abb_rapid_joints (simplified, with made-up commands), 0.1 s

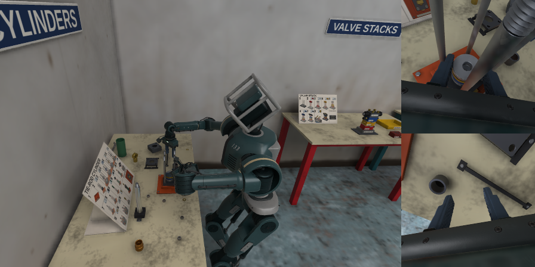R joints 38 61 -36 100 -111 99 -18, 438 -381 82, 0 0 -100, 70 -71 0, 52. L joints 88 2 -119 105 11 -53 -78, 433 -162 95, 60 -59 -54, -70 -71 0, 48. Torso joints 392. Base. Camera 395 924 967, -11 -87 -48, -99 9 5
T_ROB_R: MoveAbsJ [38.3,61.0,-36.4,99.8,-111.4,98.9,-18.4], v10, fine, tool0;
T_ROB_R: g_MoveTo 52.2;
T_ROB_L: MoveAbsJ [88.1,1.9,-118.9,104.7,11.3,-52.5,-78.3], v10, fine, tool0;
T_ROB_L: g_MoveTo 48.4;
Set_torso [392.1];
Set_base [0.0,0.0,0.0];

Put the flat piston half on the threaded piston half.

T_ROB_L: MoveAbsJ [87.7,2.1,-119.1,104.5,10.4,-52.0,-78.3], v20, fine, tool0;
T_ROB_L: g_MoveTo 44.5;
